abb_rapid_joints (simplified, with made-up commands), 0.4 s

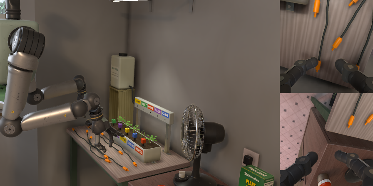R joints -17 -6 15 128 -36 -92 -6, 404 -277 163, 31 -9 -95, 87 44 24, 25, tips 0 -23 145, 23 98 133, 0 21 146, -23 98 133. L joints 13 0 12 92 51 -93 -56, 541 361 123, 24 -4 -97, -97 -12 -23, 26, tips 0 23 145, 23 -102 129, 0 -21 147, -23 -102 129. Torso joints 917. Base. Camera -175 -1569 751, 48 85 -22, 87 -49 5
T_ROB_R: MoveAbsJ [-16.9,-6.3,15.1,128.4,-35.9,-92.0,-6.2], v10, fine, tool0;
T_ROB_R: g_MoveTo 25.5;
T_ROB_R: Set_thumb [0.0,-22.5,144.9];
T_ROB_R: Set_index [23.0,97.8,133.4];
T_ROB_R: Set_middle [0.0,20.6,146.2];
T_ROB_R: Set_ring [-23.0,97.8,133.4];
T_ROB_L: MoveAbsJ [13.1,-0.4,12.4,91.9,51.2,-92.7,-56.4], v10, fine, tool0;
T_ROB_L: g_MoveTo 25.9;
T_ROB_L: Set_thumb [0.0,23.0,144.8];
T_ROB_L: Set_index [23.0,-102.4,129.2];
T_ROB_L: Set_middle [0.0,-20.6,146.8];
T_ROB_L: Set_ring [-23.0,-102.4,129.2];
Set_torso [917.0];
Set_base [0.0,0.0,0.0];

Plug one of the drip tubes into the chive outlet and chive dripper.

T_ROB_R: MoveAbsJ [-16.9,-6.3,15.2,128.4,-35.9,-92.0,-6.2], v100, fine, tool0;
T_ROB_R: g_MoveTo 25.7;
T_ROB_R: Set_thumb [0.0,-22.4,145.0];
T_ROB_R: Set_index [23.0,102.5,128.8];
T_ROB_R: Set_middle [0.0,21.0,146.3];
T_ROB_R: Set_ring [-23.0,102.5,128.8];
T_ROB_L: MoveAbsJ [8.2,0.6,8.8,97.3,52.6,-94.8,-54.5], v60, fine, tool0;
T_ROB_L: g_MoveTo 25.8;
T_ROB_L: Set_thumb [0.0,22.9,145.6];
T_ROB_L: Set_index [23.0,-102.3,129.3];
T_ROB_L: Set_middle [0.0,-20.9,146.9];
T_ROB_L: Set_ring [-23.0,-102.3,129.3];
Set_base [28.2,9.8,0.4];
